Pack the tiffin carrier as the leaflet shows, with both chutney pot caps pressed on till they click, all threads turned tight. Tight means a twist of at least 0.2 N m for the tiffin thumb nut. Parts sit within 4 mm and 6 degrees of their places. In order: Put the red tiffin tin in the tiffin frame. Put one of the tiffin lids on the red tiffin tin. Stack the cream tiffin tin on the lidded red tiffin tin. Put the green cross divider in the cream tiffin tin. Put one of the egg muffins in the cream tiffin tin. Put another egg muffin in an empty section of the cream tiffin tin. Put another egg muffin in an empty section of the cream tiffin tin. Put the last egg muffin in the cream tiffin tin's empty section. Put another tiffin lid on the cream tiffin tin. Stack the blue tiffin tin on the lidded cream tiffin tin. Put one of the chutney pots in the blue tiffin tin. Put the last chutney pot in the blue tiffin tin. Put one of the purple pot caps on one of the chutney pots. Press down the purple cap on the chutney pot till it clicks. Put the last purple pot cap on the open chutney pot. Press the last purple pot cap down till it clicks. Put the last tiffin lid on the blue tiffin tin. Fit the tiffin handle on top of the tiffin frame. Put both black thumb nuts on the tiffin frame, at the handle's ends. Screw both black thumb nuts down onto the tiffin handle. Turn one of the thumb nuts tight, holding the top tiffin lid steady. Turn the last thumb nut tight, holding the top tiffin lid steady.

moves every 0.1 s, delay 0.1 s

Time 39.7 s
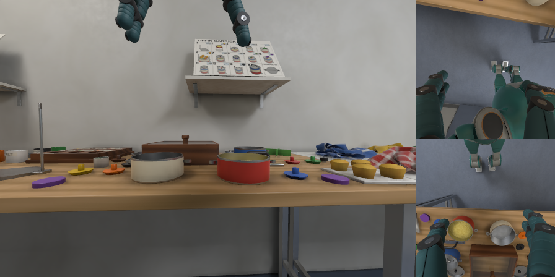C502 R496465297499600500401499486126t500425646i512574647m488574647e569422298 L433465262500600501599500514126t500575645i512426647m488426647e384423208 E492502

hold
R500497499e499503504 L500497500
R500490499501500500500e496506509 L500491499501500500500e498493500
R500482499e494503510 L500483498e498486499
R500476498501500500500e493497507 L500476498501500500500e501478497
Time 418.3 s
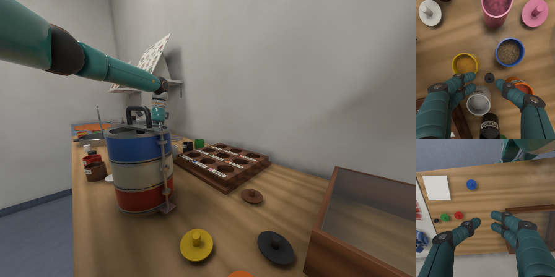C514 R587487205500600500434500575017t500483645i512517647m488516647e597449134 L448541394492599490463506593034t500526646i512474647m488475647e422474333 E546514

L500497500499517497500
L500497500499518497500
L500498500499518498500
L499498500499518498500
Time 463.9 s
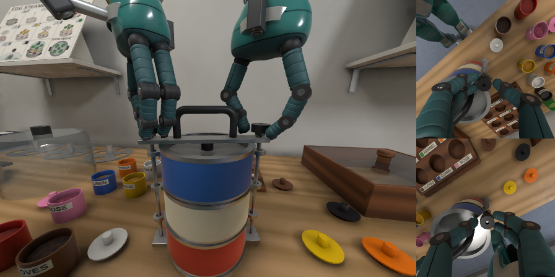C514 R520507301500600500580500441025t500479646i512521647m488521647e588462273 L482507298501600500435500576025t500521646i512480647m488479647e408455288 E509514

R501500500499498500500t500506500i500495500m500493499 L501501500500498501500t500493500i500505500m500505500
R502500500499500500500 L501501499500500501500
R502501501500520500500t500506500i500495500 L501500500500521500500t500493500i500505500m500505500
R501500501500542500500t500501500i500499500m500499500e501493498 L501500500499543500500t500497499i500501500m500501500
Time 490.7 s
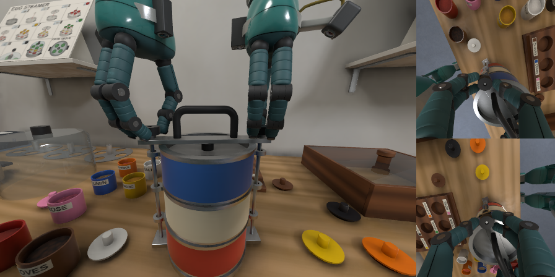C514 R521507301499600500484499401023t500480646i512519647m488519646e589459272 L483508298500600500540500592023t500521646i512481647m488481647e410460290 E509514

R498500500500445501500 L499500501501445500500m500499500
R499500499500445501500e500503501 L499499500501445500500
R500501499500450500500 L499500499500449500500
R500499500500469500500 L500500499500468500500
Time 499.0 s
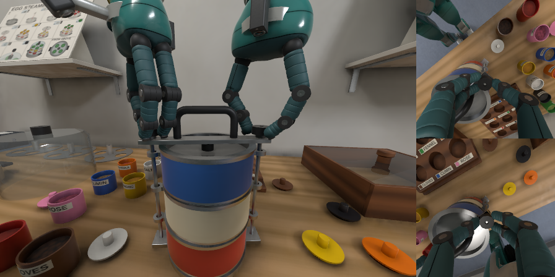C514 R521507300500600500583499444018t500482646i512518647m488516647e588463273 L483508298500600500433500574018t500518646i512484647m488483647e409455288 E509514

R500500500500510500500t500520491i500484494m500486494 L500500501500510500500t500479490i500515493m500516494
R500500500500527500500t500520491i500484494m500485494 L501500500500528500500
R501500500500539500500t500520491i500484494m500485494e501494499 L501499500500540500500t500480491i500515494m500515494
R501500500500543500500 L501499500499543500500
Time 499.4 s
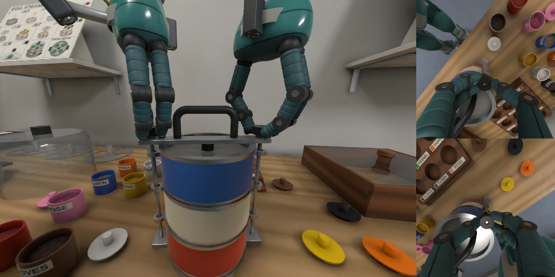C514 R521507300500600500565500424014t500484645i512516646m488515646e589463273 L483508298500600500455500589014t500516645i512485646m488485646e409456289 E509514

R501500500501544500500 L501500500499544500500t500477489i500517493m500517493
R501500500501544500500 L502500500500544500500m500518493e502503501
R501500499500543499500 L502499499500544500500t500477488i500518492
R501500499500543500500 L502499499499544500500t500474487i500521491m500520492
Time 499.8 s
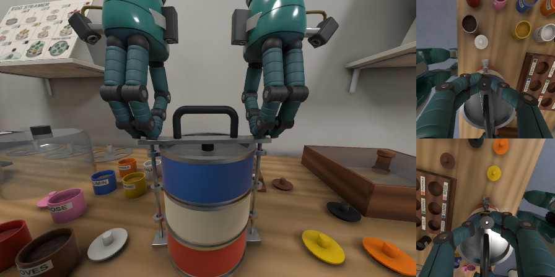C514 R521507301500600500505500400014t500484645i512516646m488515646e589461272 L483508298500600500519500598014t500516645i512485646m488485646e410459289 E509514

R501500499500544500500e501493498 L501500499499544500500t500474486m500520491
R501500499500544500500 L501500499500544499500
R500500499500534500500 L501500499500535500500i500521490
R500500500500516500500 L501500499500517500500
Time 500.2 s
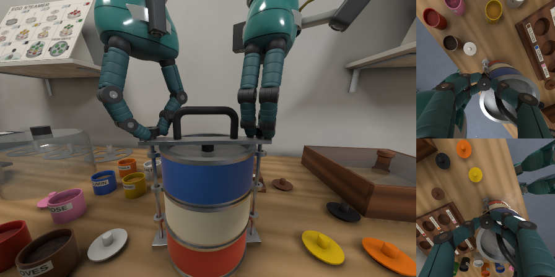C514 R521507300500600500444500417014t500484645i512516646m488515646e590458272 L483508298500600500575500567013t500516645i512485646m488485646e410461290 E509514

Rt500521490i500484494m500485494
Rt500523489i500482493m500482493
Rt500526486i500480491m500480491
R500500500500501500500t500514494i500489496m500490496 L500499499500501500500t500486494i500511496m500511496
R500500499500503500500t500499500i500500501m500501500 L500499499500503500500t500501500i500501500m500501500
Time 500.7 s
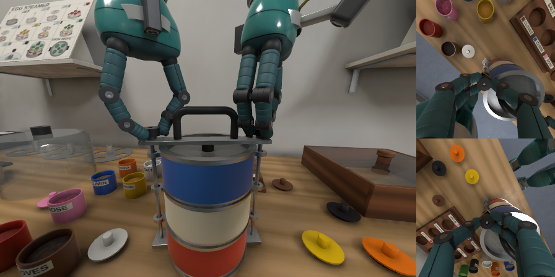C514 R521507300500600499438500422014t500484645i512516646m488515646e590458272 L483508298500600500580500560013t500515645i512485646m488485646e410462290 E509514

R500500499500491500500t500498500i500502500m500502500 L500499499500490500500t500501500i500499500m500499500
R499500500500468500500t500498500i500503500m500503500 L499500500500467500500t500502500i500498500m500497500
R499500500500452500500t500498500i500503500m500503500e499504502 L499500500500450500500t500502500i500497500
R500500500500446500500i500502500 L499500500501445500500
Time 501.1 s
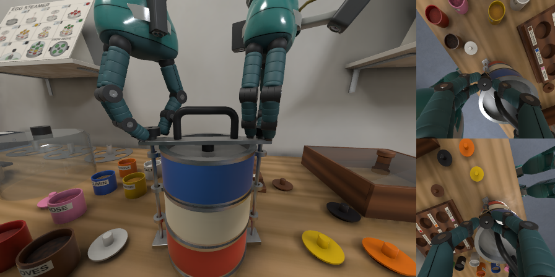C514 R521507300500600500464500407020t500481646i512519647m488517646e589459272 L483508298500600500559500581019t500519645i512483647m488482647e410461290 E509514

R500500499500445500500 L499500500501445500500t500500499e498490498
R499500499500446500500t500499500 L499499500501445500500
R498500500500446500500m500501500e499504501 L499499500501445500500i500499500m500499500
R499499500499446500500t500499500 L499500500500445500500t500501501
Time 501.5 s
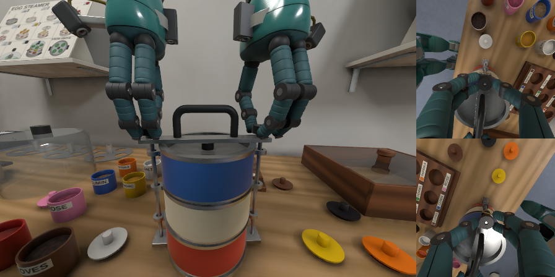C514 R521507300500600500543500410023t500480646i512520647m488519646e589461273 L483507298500600501479500598022t500520645i512481647m488481646e409457289 E509514

R499500499499458500500 L499500500500457500500
R500501500500480501500 L500500500500479500500
L500500500
R500500500500500500500 Li500499500
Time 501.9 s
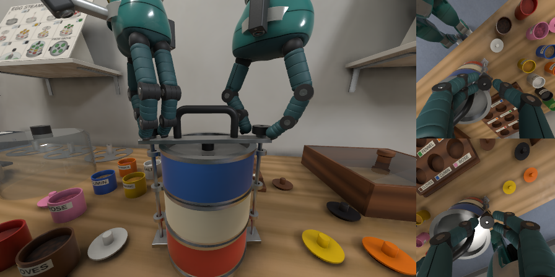C514 R521507300500600500580500441024t500479646i512520647m488520646e589463273 L483507298500600500435500576023t500521646i512481647m488480647e409455288 E509514

Lm500499500
hold
Lt500501500
L499500500
hold
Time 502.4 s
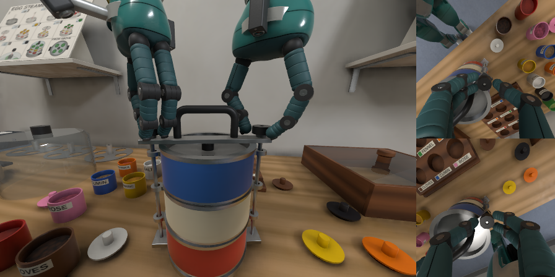C514 R521507300500600500580500440024t500479646i512520647m488520646e589463273 L483508298500600500435500576025t500521646i512480647m488480647e409455288 E509514

hold
hold
R501499500500497500500t500505500i500495500m500496500 L501500500500498500500t500495500i500506500m500505500
R501499500500496500500 L501500500500496500500
R501499500500497500500t500505500i500495500m500496500 Lt500495500i500506500m500505500
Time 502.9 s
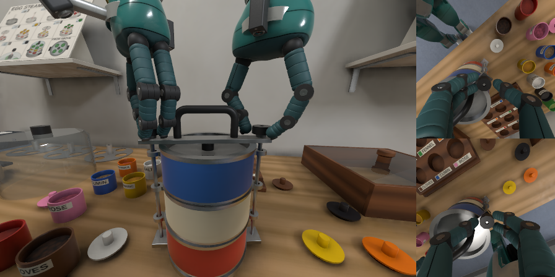C514 R521507300500600500581500442022t500480646i512519647m488519646e589463273 L482508298500600500435500576023t500521646i512481647m488480647e409455288 E509514

Rt500501500i500499500m500495500 Lt500499500i500501500m500501500
Rt500507497i500495498m500496499 Lt500489496i500509497m500508497
R500500500500503500500t500518492i500487494m500489495 L500500500500503500500t500479490i500516493m500516493
R500500500500518500500t500527486i500480491m500482491 L500500500500518500500t500472485i500522489m500522490
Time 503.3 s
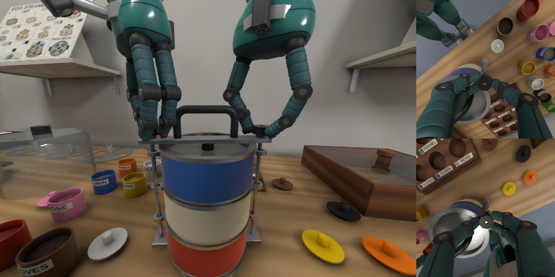C514 R521507300500600500583500444017t500482646i512517647m488516647e589463273 L483507298500600500433500574017t500517646i512484647m488483647e409455288 E509514

R501500500501535500500t500528485i500479491m500480491 L501499500500535500500t500474486i500521490
R501499500501542500500e501492498 L501499500500543500500t500474486i500522490m500521491
R501499500500543500500 L501499500499544500500
R501499500500544500500 L501499500499544500500
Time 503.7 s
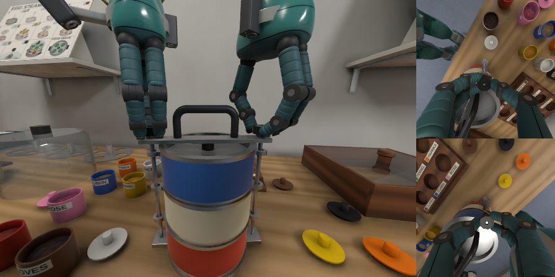C514 R521507300500600500552500415013t500484645i512515646m488515646e589461273 L483508298500600500470500596013t500515645i512486646m488485646e409457289 E509514

R501499500500544500500 L501499499500544500500
R501499499500544500500 L501499499500544500500
R501499499500544500500e501492498 L501499499499545500500
R501499499500543499500 L501499499499545500500
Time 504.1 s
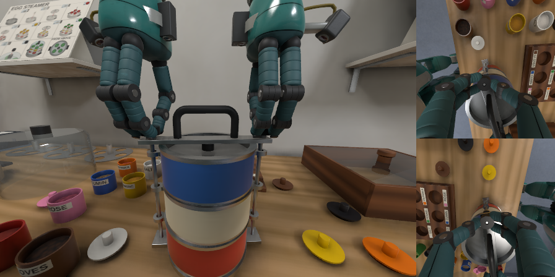C514 R521507300500600500488500401013t500484645i512515646m488515646e590460272 L483508298500600500535500593013t500516645i512486646m488485646e410460290 E509514

R501500499500541499500 L501499499500541500500
R501499500501526500500 L500499499500526500500
R500499500
L500499499
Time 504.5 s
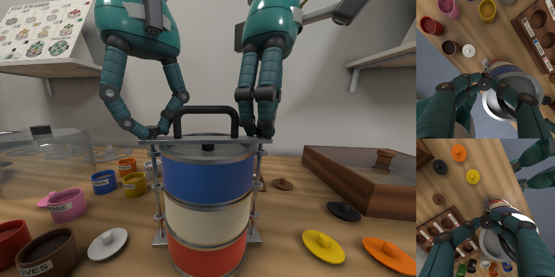C514 R522507300500600500439500421013t500485645i512515646m488515646e590458272 L483508298500600500579500561013t500516645i512486646m488485646e410462290 E509514

hold
Rt500520490i500484494m500485494 Lt500480490i500516493m500516494
Rt500507497i500495498m500495498 L500499499500502500500t500493497i500506498m500505498
R500499500500501500500t500499500i500501500m500501500 L500499500500500500500t500501500i500499500m500499500
Rt500498500i500502500m500502500 L500499500500480500500t500502500i500498500m500498500e499493498
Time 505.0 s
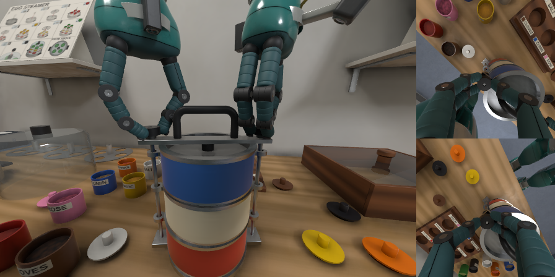C514 R522507300500600500438500421014t500484645i512516646m488516646e590458272 L483508298500600500581500559014t500516645i512485646m488485646e410462290 E509514

R499500500500497500500t500497500i500503500m500503500 L500499500500458500500t500503500i500497500m500497500
R499500500500481500500t500497500i500504500m500503500 L499500500501447500500t500503500i500496500m500497500
R499500500500464500500t500490500i500511500m500510500 L499500500501445500500
R499500500499456500500 L499500501501445500500t500502500
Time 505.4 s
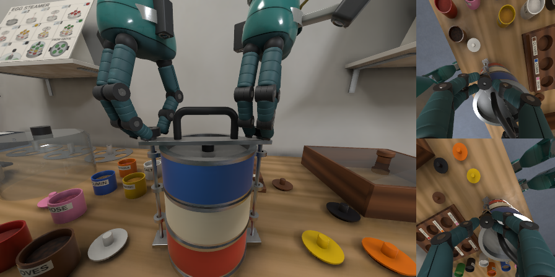C514 R521507300500600500448500415021t500481645i512519646m488519646e590458272 L483508298500600500541500591022t500520645i512481647m488481646e410460290 E509514

R498501500499457500500t500493500i500506500m500506500e498503502 L499500501501445500500i500498500m500499500
R493500500500473502500 L499500500500445500500m500499500
R487499499500491505500 L499499499500449500500t500501500m500499500
R478500498498499509500 L499499499501468500500m500499500
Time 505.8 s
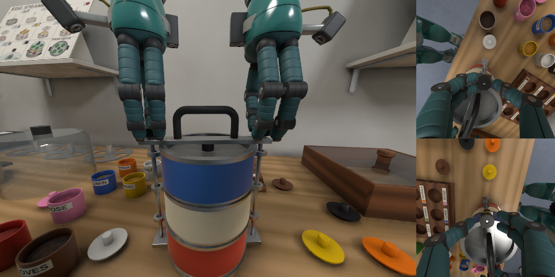C514 R520507300499600500501500400039t500472645i512528647m488527646e589460273 L483508298500600500460500592026t500522645i512479647m488479646e409457289 E509514

R472502498498500511500 L500500500
R472504499498500511500
R477506499498500509500 L500500500499500500500
R487509499499500506500
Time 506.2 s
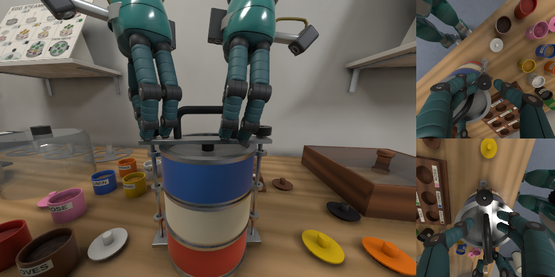C514 R509508300485599497503497400039t500471645i512528647m488527646e586464274 L483508298500600501436500577027t500523645i512478647m488479647e409456289 E509514

R496511500
R499510500
R499509499
R499510499
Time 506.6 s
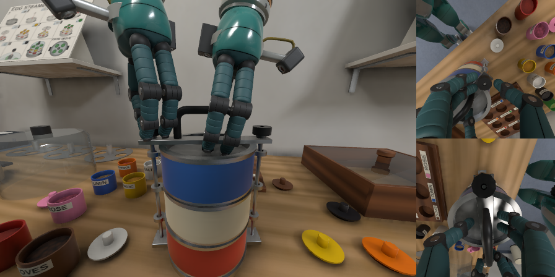C514 R505511300479598496503497400039t500471645i512528646m488527646e585468275 L483508298500600500436500577027t500523645i512478647m488479647e409456289 E509514

R499512500
hold
Ri500501501
Rt500503500i500498501m500497500
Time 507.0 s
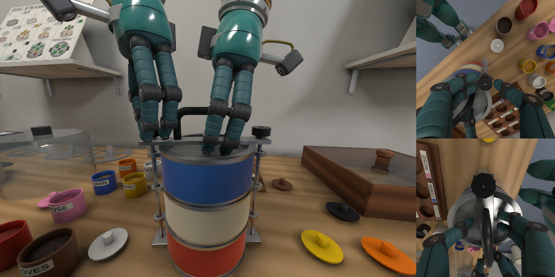C514 R505512300479598497503497400039t500471645i512528645m488527646e585468275 L483508298500600500436500577027t500523645i512478647m488479647e409456289 E509514

Rt500506499i500496500m500495499
Rt500509499i500493500m500493499
Rt500508499m500495499
R500511499t500505500i500494501m500499500 L500498501
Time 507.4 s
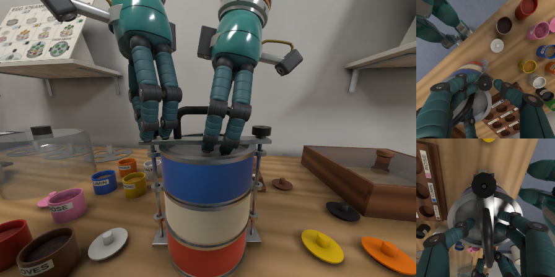C514 R505512300479598497503497400034t500475644i512528645m488523646e585468275 L483508298500600500436500577027t500523645i512478647m488479647e409456289 E509514

Rt500500501i500496501m500502500 L500498502
Rt500497501i500498502m500503501
Rt500496501i500499502m500504501
Ri500500502
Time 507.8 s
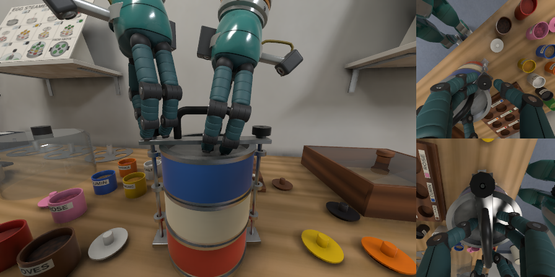C514 R505512299479598496503497400029t500478644i512526644m488523646e585468275 L483507298500600500436500577027t500523645i512478647m488479647e409456289 E509514

Rt500495502m500503500
Ri500501502 L500500501501499500500t500496500i500505500m500505500
Rt500495502 L500500501501497500500
L500500502500497500500t500496500i500505500m500505500
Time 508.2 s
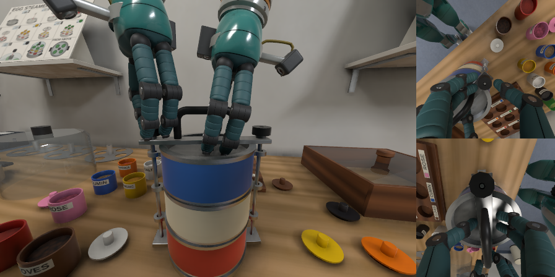C514 R505512299479598496503497400031t500477644i512526644m488526646e585468275 L483507298500600500435500576025t500522645i512479647m488479647e409456289 E509514

Rm500501500 Lt500496500i500506500m500505500
Ri500502502 Lt500496500i500501500m500505500
Lt500496499i500504499m500503499
L499501501500508500500t500486494i500513495m500511496
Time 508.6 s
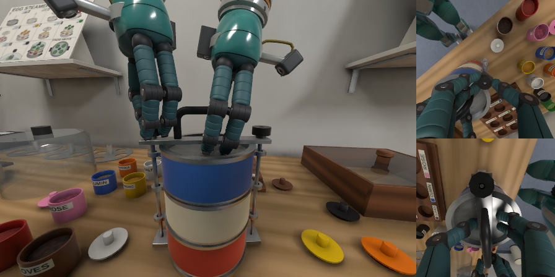C514 R505512299479598496503497400032t500477644i512526644m488527646e585468275 L483507298500600500433500574018t500518646i512483647m488484647e409456289 E509514

Rt500494502 L500501501500523500500t500480490i500517492m500515493
L500500502500533500500t500481491i500516493e501501500
L500500502499537500500t500479490i500517493m500516493
L500500501499537500500t500477488i500519491m500518492
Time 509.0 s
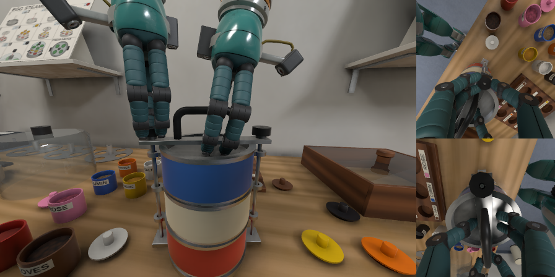C514 R505512299479598496503497400032t500477644i512525644m488527646e585468275 L483508298500600501464499593014t500516645i512485646m488486646e409457289 E509514

L501500501500537500500t500475487i500521491m500520491
L500500501500529500500
L500500501500514500500
L500500501500504500500
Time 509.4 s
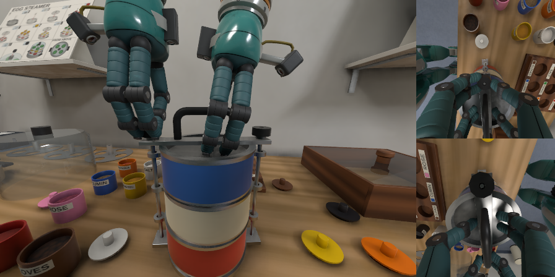C514 R505512299479598496503497400032t500477644i512525644m488527646e585468275 L483508298500600501509499600014t500516644i512485646m488486646e409459289 E509514

hold
hold
hold
hold
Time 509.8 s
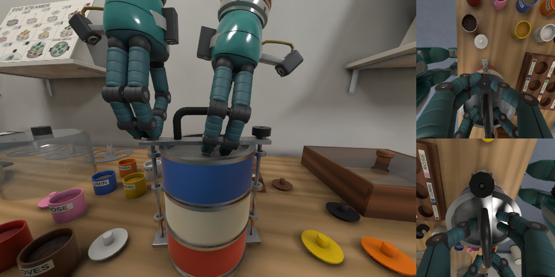C514 R505512299479598496503497400032t500477644i512525644m488527646e585468275 L483508298500600501510499599013t500516644i512485646m488486646e409459290 E509514

L500501501
hold
hold
L501501501500516500500
L501501501499531500500
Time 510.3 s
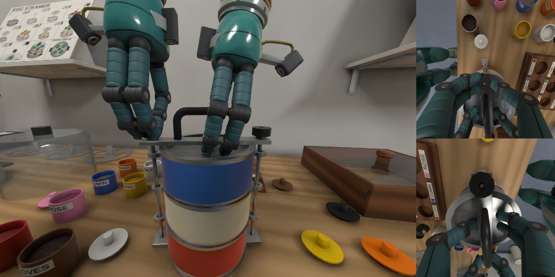C514 R505512299479598496503497400032t500477644i512525644m488527646e585468275 L483508298500600501510499599013t500516644i512485646m488486646e409459290 E509514

L501501501499536500500
L501501501500537500500
L500501501500537500500
L500501501500534500500
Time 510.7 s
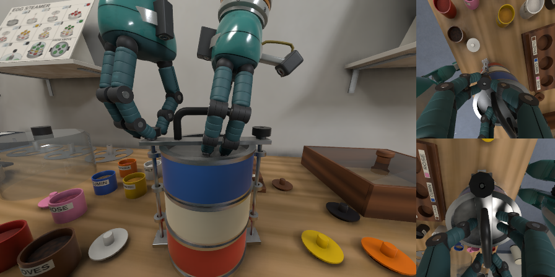C514 R505512299479598496503497400032t500477644i512525644m488527646e585468275 L483508298500600501557499582013t500516644i512485646m488486646e410461290 E509514

L500501501500522501500
hold
hold
hold
